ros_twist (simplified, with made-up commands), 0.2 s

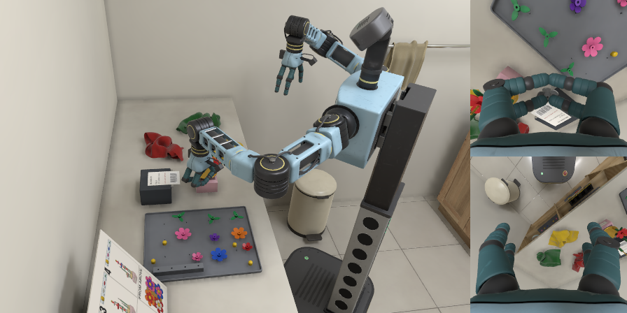R 345 -51 1189, 0 0 -100, 0 100 0, 112, tips 19 -66 131, 19 66 131, -19 66 131, -19 -66 131. L 423 416 974, 1 1 -100, 11 99 1, 0, tips 19 6 107, 19 -6 107, -19 -10 108, -19 8 109. Base. Camera -180 1256 1855, 40 -70 -59, -85 -53 6

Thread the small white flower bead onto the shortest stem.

right_twist: {linear: {x: 0.000, y: 0.000, z: 0.000}, angular: {x: 0.00, y: 0.00, z: 0.00}}
right_gripper: {position: 0.112}
right_thumb: {thumb_x: 0.000, thumb_y: 0.000, thumb_z: 0.000}
right_index: {index_x: 0.000, index_y: 0.000, index_z: 0.000}
right_middle: {middle_x: 0.000, middle_y: 0.000, middle_z: 0.000}
right_ring: {ring_x: 0.000, ring_y: 0.000, ring_z: 0.000}
left_twist: {linear: {x: 0.013, y: -0.216, z: 0.080}, angular: {x: 0.00, y: 0.00, z: -0.23}}
left_gripper: {position: 0.000}
left_thumb: {thumb_x: 0.000, thumb_y: 0.000, thumb_z: 0.000}
left_index: {index_x: 0.000, index_y: 0.000, index_z: 0.000}
left_middle: {middle_x: 0.000, middle_y: 0.000, middle_z: 0.000}
left_ring: {ring_x: 0.000, ring_y: 0.000, ring_z: 0.000}
cmd_vel: {linear: {x: 0.000, y: 0.000}, angular: {z: 0.00}}
